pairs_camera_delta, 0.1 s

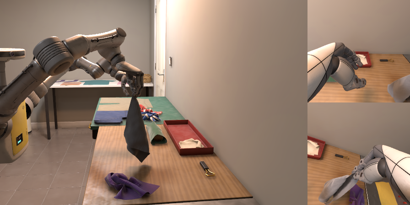R -81 -41 1250, 5 98 18, 95 1 -32, 0, tips 18 46 135, 26 53 135, 9 53 136, -11 52 132. L -111 -45 1484, 22 90 -38, -93 7 -36, 35, tips 14 -25 134, 25 -76 135, 7 -76 135, -11 -76 132. Base. Camera 571, 1 -98 -21

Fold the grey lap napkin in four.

R: position x=+0 y=-6 z=+0 rotation rx=-5.5 ry=-4.7 rz=+0.3 thumb thumb_x=+4 thumb_y=+32 thumb_z=-16 index index_x=-6 index_y=-18 index_z=-9 middle middle_x=-3 middle_y=-12 middle_z=-6 ring ring_x=+0 ring_y=+0 ring_z=+0 | L: position x=-5 y=+14 z=+3 rotation rx=-4.8 ry=+3.7 rz=-0.9 grip=+1 thumb thumb_x=+0 thumb_y=+0 thumb_z=+0 index index_x=+0 index_y=-1 index_z=+1 middle middle_x=+0 middle_y=+0 middle_z=+0 ring ring_x=+0 ring_y=+0 ring_z=+0 | base forward=+0 left=+0 turn_left=+0.0
